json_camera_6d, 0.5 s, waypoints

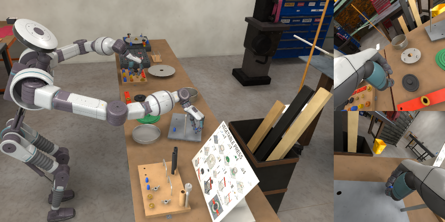R 198 116 1808, 0 87 50, 79 30 -53, 3, tips 21 45 152, 29 68 154, 5 69 154. L -243 -298 2137, -2 84 54, -95 15 -27, 16, tips 21 -40 153, 30 -76 154, 6 -77 154. Base. Camera 1107, 3 -84 -54
{"right": {"position": [0.198, 0.116, 1.808], "rotation": [0.611, -0.396, 0.685, 0.791, 0.302, -0.531], "gripper": 0.003, "thumb": [0.021, 0.045, 0.152], "index": [0.029, 0.068, 0.154], "middle": [0.005, 0.069, 0.154]}, "left": {"position": [-0.243, -0.298, 2.137], "rotation": [0.308, 0.517, -0.798, -0.951, 0.148, -0.271], "gripper": 0.016, "thumb": [0.021, -0.040, 0.153], "index": [0.030, -0.076, 0.154], "middle": [0.006, -0.077, 0.154]}, "base": [0.000, 0.000, 0.000]}

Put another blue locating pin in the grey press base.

{"right": {"position": [0.198, 0.130, 1.815], "rotation": [0.611, -0.404, 0.680, 0.791, 0.295, -0.536], "gripper": 0.000, "thumb": [0.024, 0.066, 0.144], "index": [0.029, 0.054, 0.148], "middle": [0.006, 0.062, 0.151]}, "left": {"position": [-0.242, -0.298, 2.137], "rotation": [0.308, 0.517, -0.798, -0.951, 0.148, -0.271], "gripper": 0.016, "thumb": [0.022, -0.040, 0.153], "index": [0.030, -0.076, 0.154], "middle": [0.006, -0.077, 0.154]}, "base": [0.000, 0.000, 0.000]}
